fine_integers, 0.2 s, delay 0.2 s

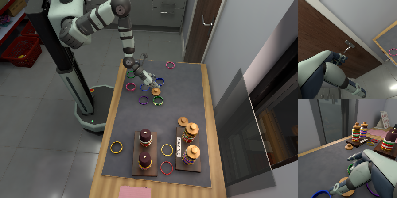R 484 -389 101, 73 8 -68, 11 -99 1, 56, tips 13 -8 103, 13 84 106, 5 36 62, -9 34 55. L 499 9 432, 0 0 -100, -100 0 0, 81, tips 13 10 103, 18 -89 104, 3 -89 105, -11 -90 102. Base. Camera 312 -1023 893, 11 55 -83, 98 -18 1
48376,-38870,10059,-28423,-1706,-12409,5567,1302,-838,10346,1285,8355,10555,548,3625,6194,-864,3399,5499,49906,910,43192,-22216,22207,41,8060,1261,1029,10332,1773,-8900,10427,337,-8949,10526,-1055,-9013,10209,0,0,0

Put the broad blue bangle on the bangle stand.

51081,-32105,5805,-28391,-1789,-12398,5610,1316,-796,10401,1286,8636,10470,548,3626,6204,-862,3399,5508,49883,981,43200,-22208,22202,28,8060,1261,1029,10332,1773,-8900,10427,337,-8949,10526,-1055,-9013,10209,6,-3,-1
